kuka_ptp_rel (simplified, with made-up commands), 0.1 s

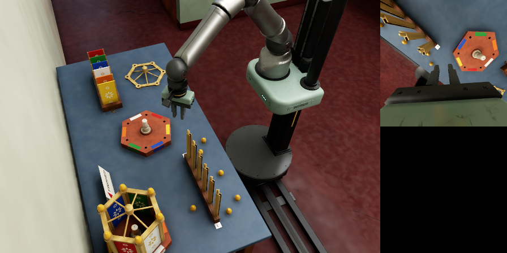R joints -11 33 12 87 -7 60 -25, 577 187 231, 0 0 -100, 76 -65 0, 22. Torso joints 515. Camera 852 1023 1202, -23 -60 -76, -93 36 0

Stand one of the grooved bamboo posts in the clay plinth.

PTP_REL {A1 -1.06, A2 -0.16, A3 0.95, A4 -0.17, A5 -0.80, A6 0.33, A7 -1.54}
